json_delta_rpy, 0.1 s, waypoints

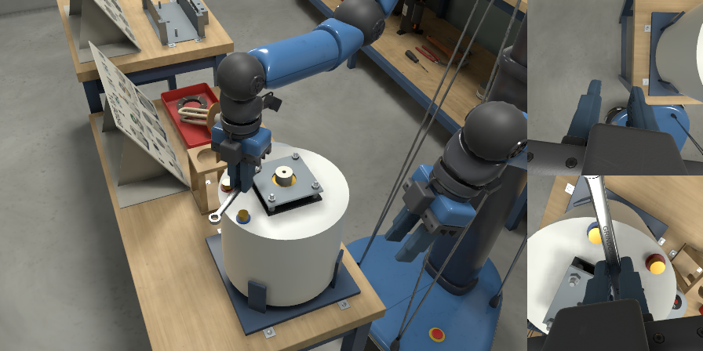R 633 -65 1029, 3 2 -100, 51 -86 -1, 13. L 518 226 1083, 36 -12 -93, -32 -95 0, 30. Base. Camera 955 526 1691, -38 -61 -69, -85 52 1

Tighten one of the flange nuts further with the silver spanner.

{"right": {"position": {"x": 2.6, "y": -4.2, "z": -7.0}, "rotation": {"roll": -0.2, "pitch": -0.4, "yaw": -1.3}, "grip": 0.00}, "left": {"position": {"x": -1.4, "y": -0.1, "z": 0.0}, "rotation": {"roll": 0.1, "pitch": 0.2, "yaw": -0.4}}}
